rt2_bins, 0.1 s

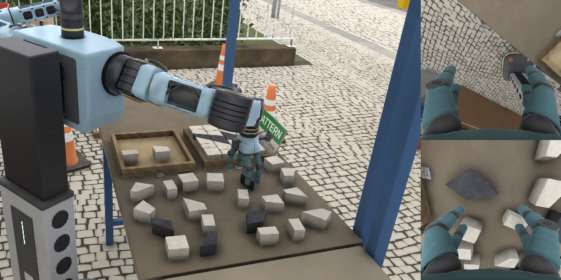R 364 -409 918, 0 1 -100, -42 -91 -1, 90, tips 19 -53 131, 19 53 131, -19 53 131, -19 -53 131. L 352 404 1090, 0 0 -100, 0 -100 0, 112, tips 19 66 131, 19 -66 131, -19 -66 131, -19 66 131. Base. Camera -761 -1058 1646, 74 52 -44, 60 -80 7

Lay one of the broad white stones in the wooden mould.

0 129 106 128 128 129 134 50 128 128 128 128 128 128 128 128 128 128 128 128 128 128 128 128 128 128 0 128 128 128 128 128 128 128 128 128 128 128 128 128 128 128
